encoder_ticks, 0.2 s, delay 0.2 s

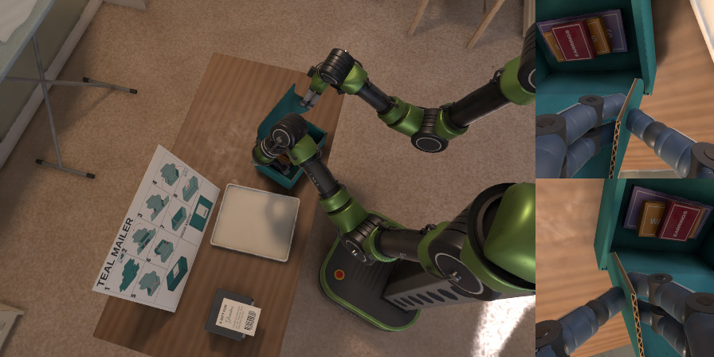R joints -9 9 111 -26 -99 -97, 564 -158 172, 25 30 -92, -27 94 23, 0, tips 0 -6 144, 12 7 146, -12 8 146. L joints -19 14 105 -27 -100 -93, 577 71 171, 22 -32 -92, 35 91 -23, 0, tips 0 8 143, 12 -6 145, -12 -6 146. Torso joints 698. Base. Camera 307 486 1197, 20 -31 -93, -86 -52 -1
1948,2152,3311,1756,916,941,0,0,-6,144,12,7,146,-12,8,146,1834,2202,3241,1738,913,995,0,0,8,143,12,-6,145,-12,-6,146,698,0,0,2048

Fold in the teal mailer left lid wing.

1868,1974,3392,1681,1064,1328,0,0,11,134,12,-9,138,-12,-5,139,1748,2037,3324,1654,1035,1377,0,0,-8,135,12,9,138,-12,7,138,698,0,0,2048
